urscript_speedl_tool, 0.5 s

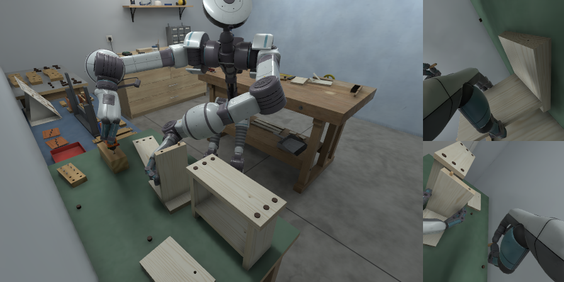R -352 397 633, -27 96 -9, 33 0 -95, 0, tips 24 46 133, 27 69 135, 9 55 83. L -142 522 614, 58 4 -81, 82 -1 58, 106, tips 21 1 154, 29 -126 155, 5 -125 155. Base. Camera 646, 0 53 85, 100 0 0

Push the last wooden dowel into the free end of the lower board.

speedl(in_tool([0.155, 0.122, -0.135, 0.01, 0.00, 0.05]), a=5) # right
rq_move(255) # right
set_thumb([0.000, 0.000, 0.000]) # right
set_index([0.000, 0.000, 0.000]) # right
set_middle([0.000, 0.000, 0.005]) # right
speedl(in_tool([0.000, 0.000, 0.000, 0.00, 0.00, 0.00]), a=5) # left
rq_move(59) # left
set_thumb([0.000, 0.000, 0.000]) # left
set_index([0.000, 0.000, 0.000]) # left
set_middle([0.000, 0.000, 0.000]) # left
set_base([0.000, 0.000, 0.000])
